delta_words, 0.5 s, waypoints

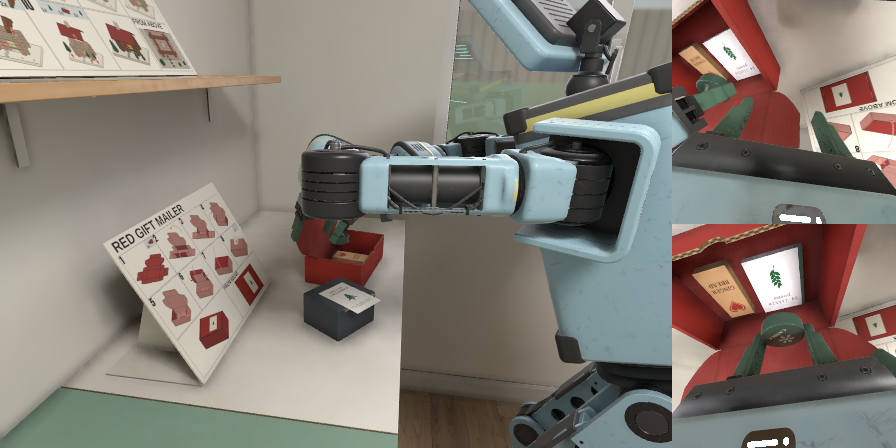R 12 420 1090, -47 87 17, -34 0 -94, 53. L -54 370 977, -28 88 38, -81 -1 -58, 82. Base. Camera 535, 1 34 94, 100 -2 0

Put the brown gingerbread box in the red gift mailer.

R right 5 down 35 tipright 1 close 8 L up 1 ccw 1 B500500500
